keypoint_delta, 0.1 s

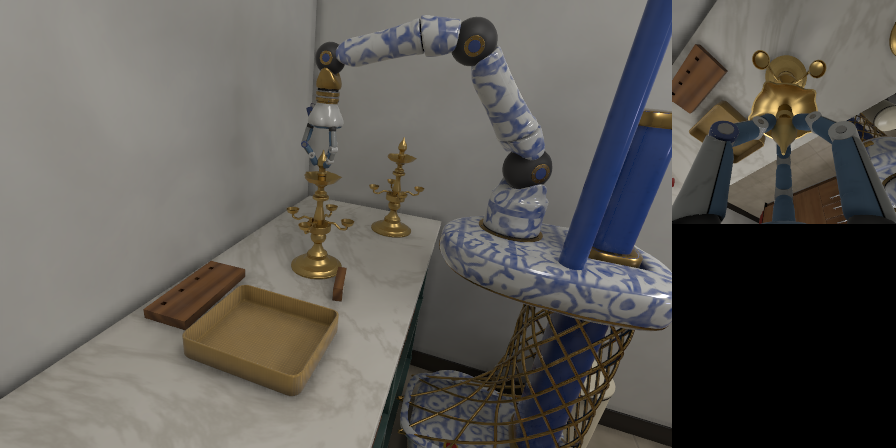R -19 234 987, -2 100 -1, 100 2 1, 24, tips 0 -19 146, 16 10 146, -19 11 146. Base. Camera 555, 3 39 92, 100 -7 0

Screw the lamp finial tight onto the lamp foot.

R500500499497501500505501501t500499500i501501500m499500500 B500500500
